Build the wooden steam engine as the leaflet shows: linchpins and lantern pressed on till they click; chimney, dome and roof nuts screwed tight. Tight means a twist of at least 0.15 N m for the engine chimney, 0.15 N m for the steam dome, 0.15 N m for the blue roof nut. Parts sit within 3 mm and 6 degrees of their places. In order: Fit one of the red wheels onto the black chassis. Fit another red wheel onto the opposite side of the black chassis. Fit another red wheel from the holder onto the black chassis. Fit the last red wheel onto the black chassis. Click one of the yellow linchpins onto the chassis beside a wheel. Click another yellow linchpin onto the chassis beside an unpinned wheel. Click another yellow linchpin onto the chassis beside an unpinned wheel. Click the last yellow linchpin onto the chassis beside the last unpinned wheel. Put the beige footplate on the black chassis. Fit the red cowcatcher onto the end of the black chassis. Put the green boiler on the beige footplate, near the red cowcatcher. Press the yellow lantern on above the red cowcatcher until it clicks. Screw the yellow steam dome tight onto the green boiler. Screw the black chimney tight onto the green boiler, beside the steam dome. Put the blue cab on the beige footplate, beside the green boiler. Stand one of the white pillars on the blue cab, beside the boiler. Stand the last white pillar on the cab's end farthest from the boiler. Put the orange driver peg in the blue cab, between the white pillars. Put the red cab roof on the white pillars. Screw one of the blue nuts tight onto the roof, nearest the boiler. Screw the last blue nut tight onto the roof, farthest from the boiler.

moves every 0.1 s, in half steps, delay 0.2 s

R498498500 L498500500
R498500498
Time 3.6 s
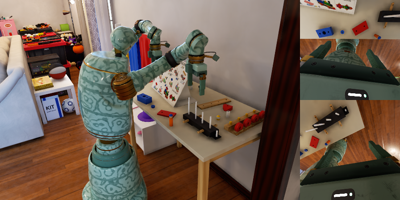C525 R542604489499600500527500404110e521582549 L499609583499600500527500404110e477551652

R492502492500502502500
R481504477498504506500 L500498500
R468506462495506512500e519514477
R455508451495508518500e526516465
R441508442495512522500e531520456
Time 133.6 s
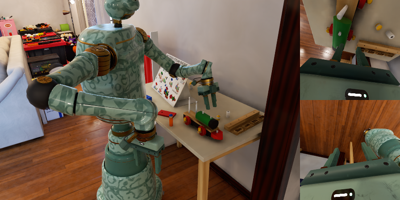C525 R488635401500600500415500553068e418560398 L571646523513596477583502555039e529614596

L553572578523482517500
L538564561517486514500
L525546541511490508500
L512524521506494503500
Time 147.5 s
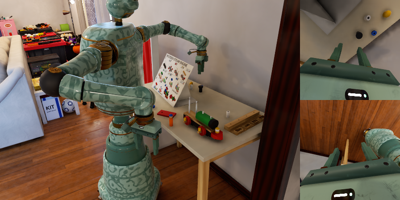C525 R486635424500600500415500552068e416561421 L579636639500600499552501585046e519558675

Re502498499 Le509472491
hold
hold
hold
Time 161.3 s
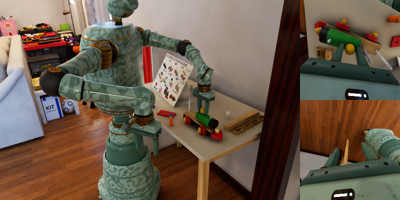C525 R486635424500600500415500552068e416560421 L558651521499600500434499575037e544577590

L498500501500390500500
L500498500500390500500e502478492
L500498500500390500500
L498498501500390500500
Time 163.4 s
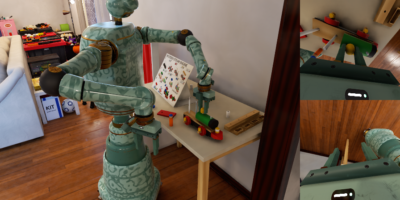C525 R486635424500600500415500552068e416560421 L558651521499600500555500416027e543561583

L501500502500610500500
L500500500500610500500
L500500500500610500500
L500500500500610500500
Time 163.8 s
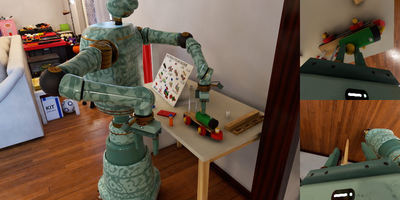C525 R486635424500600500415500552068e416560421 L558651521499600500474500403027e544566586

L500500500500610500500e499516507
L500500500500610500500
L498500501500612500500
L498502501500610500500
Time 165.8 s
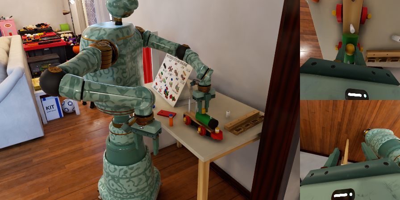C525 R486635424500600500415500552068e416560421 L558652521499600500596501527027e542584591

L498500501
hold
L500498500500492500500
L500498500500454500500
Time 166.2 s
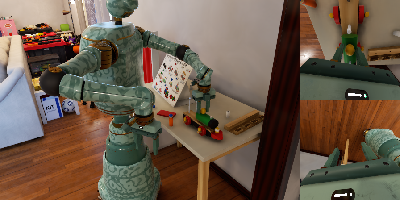C525 R486635424500600500415500552068e416560421 L558652521499600500597501523037e542585591

L498500501500412500500e504486498
L498500501500392500500
L500498500500390500500
L500498500500390500500
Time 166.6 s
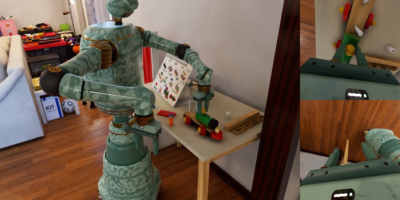C525 R486635424500600500415500552068e416560421 L558652521499600500577501564037e542583591

L500498500500390500500
L500498500502388499500e504482495
L500498500502390499500
L500498500500390500500
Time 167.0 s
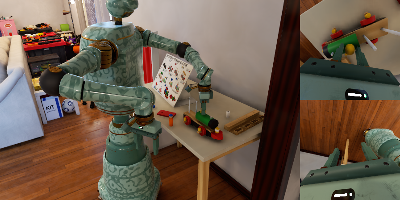C525 R486635424500600500415500552068e417560421 L558652521499600500503500600037e543581591

L498500501500390500500
L498500501500388500500e503480494
L500498500500390500500
L500498500500390500500
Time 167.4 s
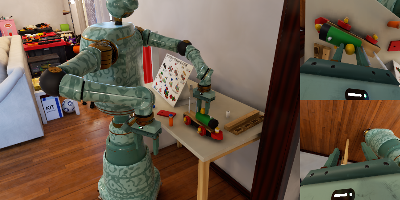C525 R486635424500600500415500552068e416560421 L558652521499600500426499568037e543578590

L500500500500390500500
L500498500500390500500
L498498501500390500500
L498500501500390500500e501476493
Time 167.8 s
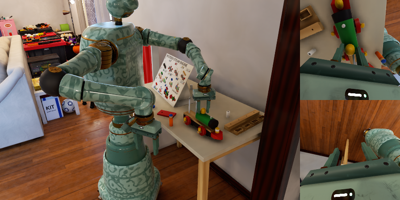C525 R486635424500600500415500552068e416560421 L558652521499600500401499489037e544574589

L501498502500390500500
L501498502500390500500
L498498501500390500500
L498498501500390500500
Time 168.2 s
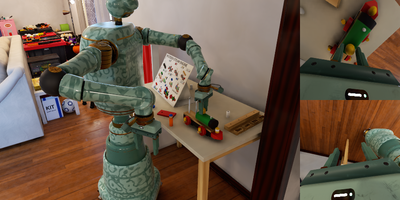C525 R486635424500600500415500552068e416560421 L558652521499600500442500418037e544569587

L500498500500390500500e498476488
L498500501500390500500
L498498501500396500500
L500498500500436500500
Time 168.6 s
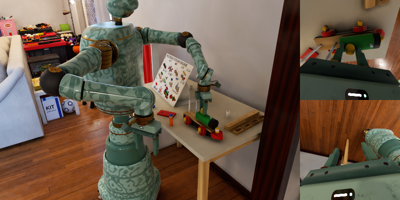C525 R486635424500600500415500552068e417560421 L558652521499600500524500403037e544565585

L500498500500480500463
hold
hold
hold
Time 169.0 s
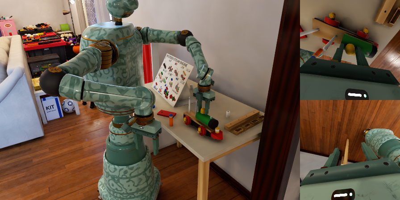C525 R486635424500600500415500552068e416560421 L558652521499600500559501419027e543562583

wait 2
L498500501500546500500
L498502501500594500500e502516508
L500502500498610501500
L500502500498610501500
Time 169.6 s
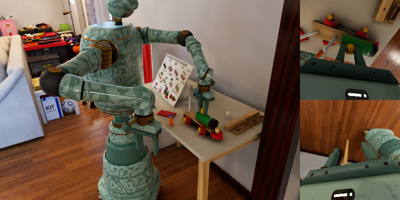C525 R486635424500600500415500552068e416560421 L558652521499600501546501411026e544563584

L500502500500610500500
L500502500500612500500
L500502500500612500500e500518509
L500502500500610500500
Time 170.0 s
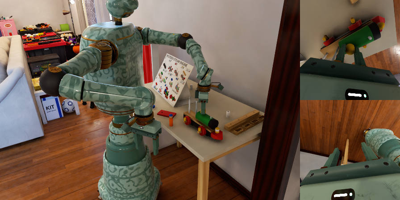C525 R486635424500600500415500552068e416560421 L558652521499600500465500406026e544568586

L500502500500610500500
L498502501500610500500
L498502501500610500500
L498502501501610502500e496514502
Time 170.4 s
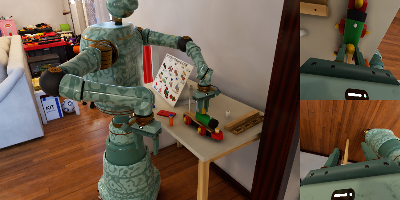C525 R486635424500600500415500552068e416560421 L558652521499600500406499465026e544572588

L498502501501610502500
L498502501500612500500
L498502501501610502500
L498502501501610502500
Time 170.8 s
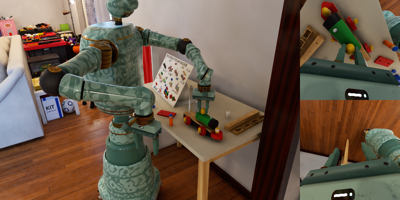C525 R486635424500600500415500552068e417560421 L558652521499600500412500547026e544576589

L498502501501612502500
L498502501501610502500e497510499
L498502501500610500500
L498502501500610500500
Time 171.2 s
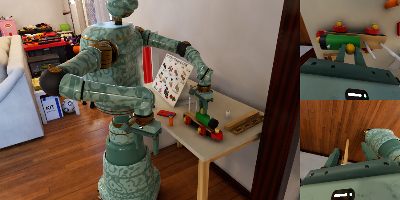C525 R486635424500600500415500552068e417560421 L558652521499600500478500598026e543580590

L498502501501610502500
L498502501501610502500
L498502501500612500500
L498502501500604500500e498506501
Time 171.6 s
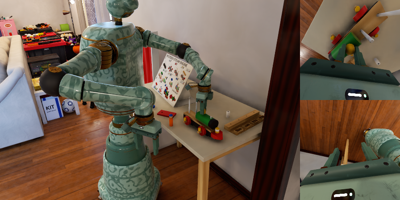C525 R486635424500600500415500552068e416560421 L558652521499600500558501581026e542583591

L498502501500562500500
L498502501500520500511
L498502501500504500500
hold
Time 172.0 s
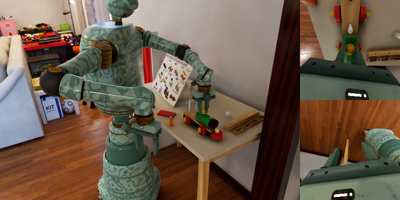C525 R486635424500600500415500552068e416560421 L558652521499600500597501525026e542584591

hold
L501498502500490500500
L501498502500450500500
L500498500500408500500
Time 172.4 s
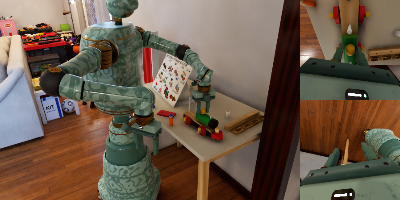C525 R486635424500600500415500552068e416560421 L558653521499600500597501523037e542584591

L500498500500390500500
L497498499500386500500
L498500501502386499500
L500500500502388499500e503482496
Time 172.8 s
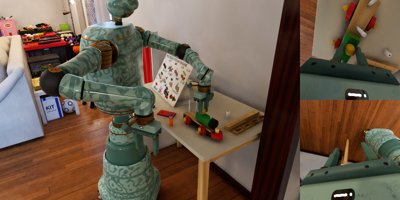C525 R486635424500600500415500552068e416560421 L558652521499600500568501573037e542583591

L500498500500386500500
L500498500500386500500
L500498500500386500500
L498500501500386500500
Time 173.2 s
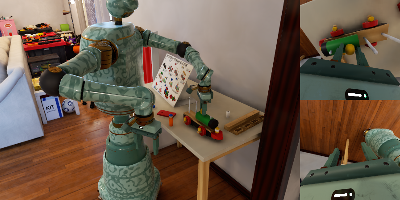C525 R486635424500600500415500552068e416560421 L558652521499600500488500599037e543580590

L498500501500386500500e504478495
L500498500502386499500
L500498500500386500500
L500498500500386500500
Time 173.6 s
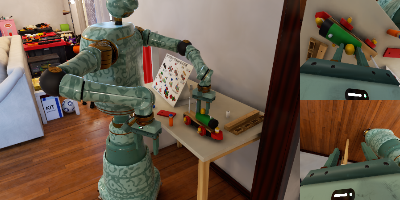C525 R486635424500600500415500552068e417560421 L558653521499600500416499554037e544577590

L501498502500386500500
L500498500500388500500
L498500501500388500500e501478493
L498498501500386500500
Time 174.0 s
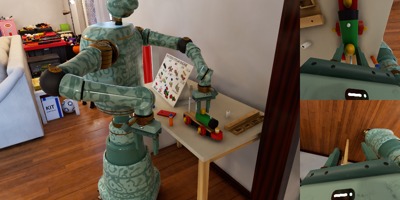C525 R486635424500600500415500552068e416560421 L558652521499600500405499469037e544573588

L498498501500386500500
L501498502500388500500
L501500502500388500500e499476489
L500498500500394500500
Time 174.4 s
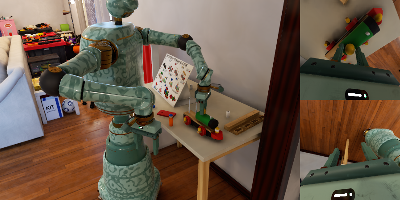C525 R486635424500600500415500552068e416560421 L558652521499600500463500407037e544568587

L497498499500434500500
L498498501500478500463
hold
hold
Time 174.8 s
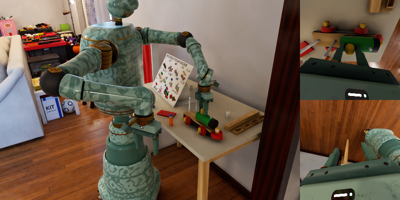C525 R486635424500600500415500552068e416560421 L558652521499600500532501405037e544564584

hold
hold
hold
L500500500500546500500
L500500500498594501500
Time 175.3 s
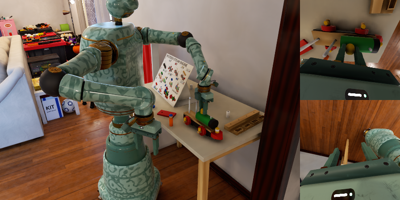C525 R486635424500600500415500552068e416560421 L558652521499600500533501406026e544564584

L501502502498608501500
L500502500500610500500e499518507
L500502500500610500500
L500502500500610500500
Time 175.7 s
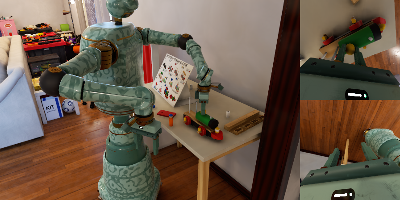C525 R486635424500600500415500552068e416560421 L558652521499600500468500405026e544568586

L500502500500610500500
L500502500500610500500
L500502500500610500500e498514505
L498502501501610502500
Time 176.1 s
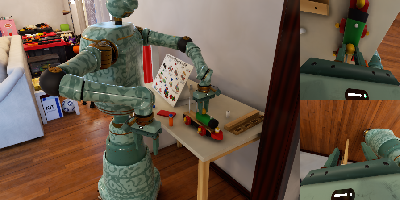C525 R486635424500600500415500552068e417560421 L558653521499600500408499462026e544572588

L498502501501610502500
L498502501500612500500
L498502501500610500500
L497502499501610502500
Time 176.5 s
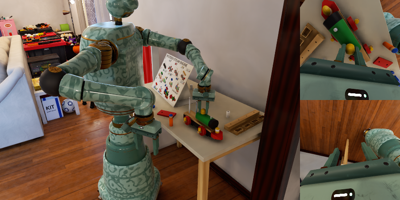C525 R486635424500600500415500552068e417560421 L558653521499600500410500544026e544576589

L497502499501610502500e496512497
L498502501501610502500
L498502501501612502500
L496502502501606502500
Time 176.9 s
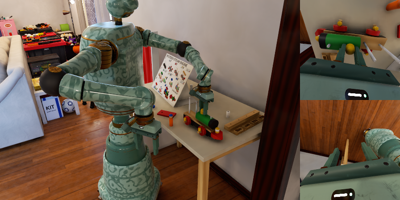C525 R486635424500600500415500552068e417560421 L558653521499600500473500596026e543579590

L496504502501584502500
L498508501501562502500
L498508501501552502500
L496508502500550500500e499504498
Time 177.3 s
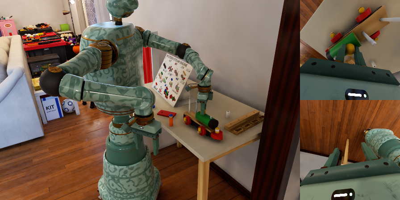C525 R486635424500600500415500552068e416560421 L558653521499600500543501590026e542582591

L496508502500550500500
L498508501501546502500
L498508501501530502500
L499508503500512500500
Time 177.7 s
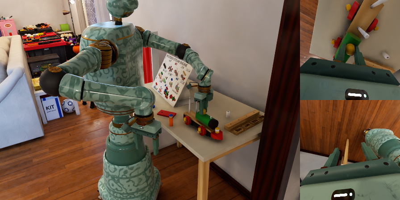C525 R486635424500600500415500552068e417560421 L558653521499600500573501568026e542583591

hold
hold
hold
L498502501500500500513
L498500501
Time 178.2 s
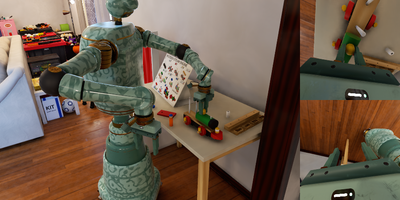C525 R486635424500600500415500552068e417560421 L558653521499600500579501561026e542584590

L500496500
hold
hold
hold
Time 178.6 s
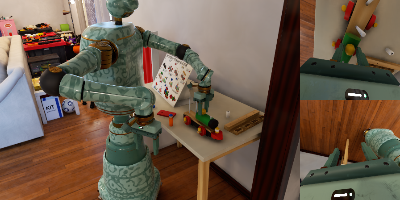C525 R486635424500600500415500552068e417560421 L558653521499600500579501561039e542584591

L500470500
L499438503500498500514
L502428512500482500500
L508436523500460500500
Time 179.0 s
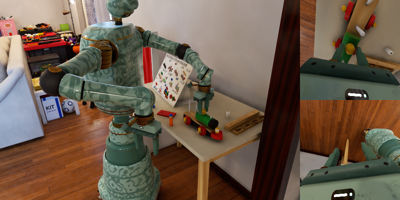C525 R486635424500600500415500552068e417560421 L558650521499600500579501561039e542582591

L513456536501436502500
L515476549501416502500
L518490554501408502500e514468547
L519498556501406502500
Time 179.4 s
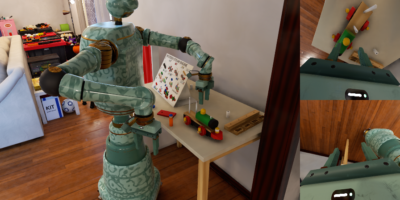C525 R486635424500600500415500552068e417560421 L560637526499600499558501581053e546573597

L517502557501406502500
L517504557501406502500
L518508558501406502500
L517510557500406500500
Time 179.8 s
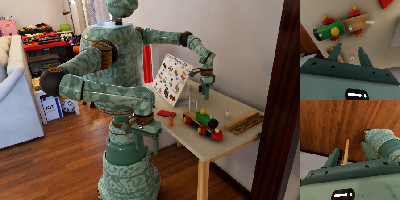C525 R486635424500600500415500552068e416560421 L564636538499600499490501600053e548568608

L515510558500406500500
L515510558501408502500
L518512558501406502500
L516514559500406500500e493484542
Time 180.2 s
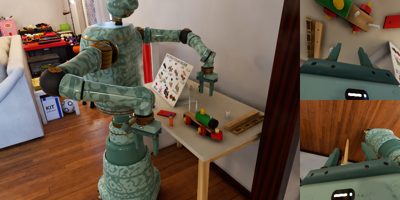C525 R486635424500600500415500552068e416560421 L568638550499600499426500568053e549565619

L516514559500406500500e492484543
L515514560500406500500e492488541
L513514561500408500500
L516514562500408500500
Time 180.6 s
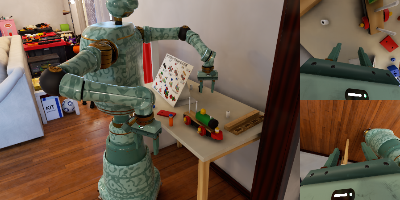C525 R486635424500600500415500552068e417560421 L572641563499600498400499501053e547562629

L514514563500406500500
L514514563500406500500
L513516566500406500500
L511516567500406500500
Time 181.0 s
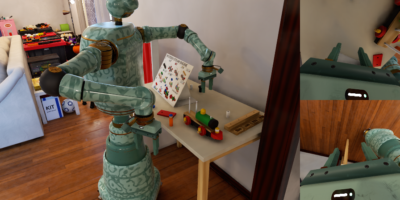C525 R486635424500600500415500552068e416560421 L576645577501600499424500435053e545561638

L510516569500406500500e486492533
L510516572501406502500e482488535
L508516573498406501500
L507516576500406500500
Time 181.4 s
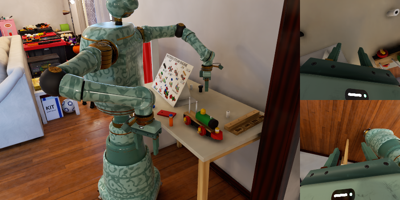C525 R486635424500600500415500552068e416560421 L579649592501600500487500401053e542560646

L505516581501408502500e474512544
L506516586500408500500
L505518588500406500500
L503518589500406500500
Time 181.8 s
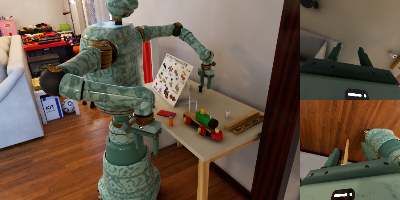C525 R486635424500600500415500552068e417560421 L580652609500600500556500417053e537560655

L500518593500406500500e466516541
L500518596500406500500e466516539
L501516598500408500500e472506529
L501514590498414501500
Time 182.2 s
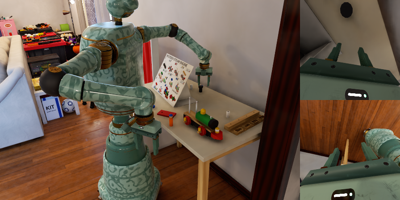C525 R486635424500600500415500552068e416560421 L581656629500600500597500475053e530563664

L501512572500432500500
L498510551500452500500
L500504525500476500500
hold
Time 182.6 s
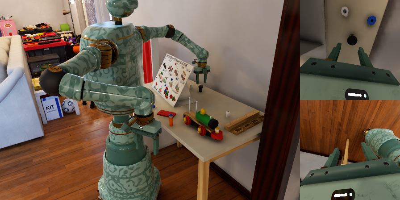C525 R486635424500600500415500552068e417560421 L582660648499600499592501538053e525564669

hold
hold
hold
hold
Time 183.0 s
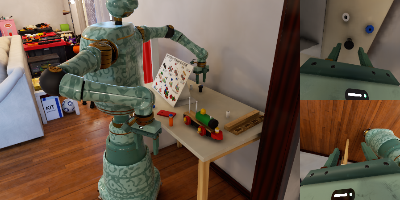C525 R486635424500600500415500552068e417560421 L582661652499600499588501548053e524565670

hold
L499516494
L500532488502500499500
L501534493
L502532499
L500530500
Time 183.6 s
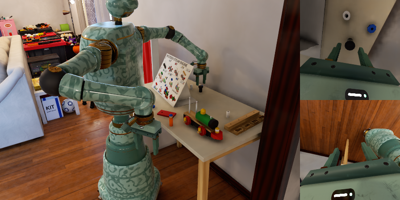C525 R486635424500600500415500552068e417560421 L582664650499600500588501548053e526566668

L498526501
L500516500
L500504500
hold
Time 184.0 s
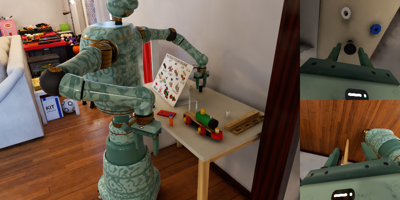C525 R486635424500600500415500552068e417560421 L582671650499600500588501548053e528570665

hold
hold
L498500501500500500460
L498500501500500500460
L500498500500500500460
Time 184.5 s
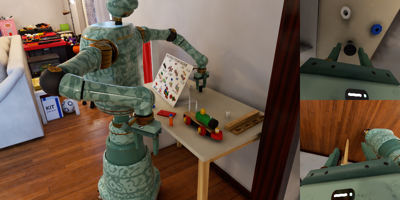C525 R486635424500600500415500552068e417560421 L582672650499600500588501548053e528570665

L500498500500500500490
L500500500500500500490
L500500500500500500490
hold
hold
